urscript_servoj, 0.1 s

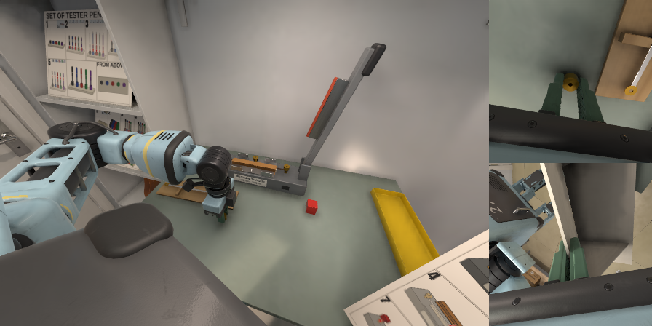R joints 155 65 -110 107 -40 107 -8, 352 -312 281, -41 28 -87, 72 -49 -50, 3. L joints 106 68 -93 130 80 -83 -7, 377 287 22, 1 -1 -100, 94 34 0, 20. Torso joints 423. Base. Head 37 39. Camera 174 51 482, 62 46 -63, 60 -80 0
servoj([2.6984, 1.1394, -1.9251, 1.8641, -0.6944, 1.8694, -0.1371]) # right
rq_move(249) # right
servoj([1.8516, 1.1792, -1.6285, 2.2695, 1.3956, -1.4418, -0.1252]) # left
rq_move(208) # left
set_torso([0.423])
set_base([0.000, 0.000, 0.0000])
set_head([0.6410, 0.6811])

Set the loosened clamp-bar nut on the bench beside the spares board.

servoj([2.6997, 1.1387, -1.9242, 1.8609, -0.6891, 1.8730, -0.1362]) # right
rq_move(254) # right
servoj([1.8516, 1.1802, -1.6273, 2.2731, 1.3943, -1.4426, -0.1230]) # left
rq_move(178) # left
set_head([0.6396, 0.6803])
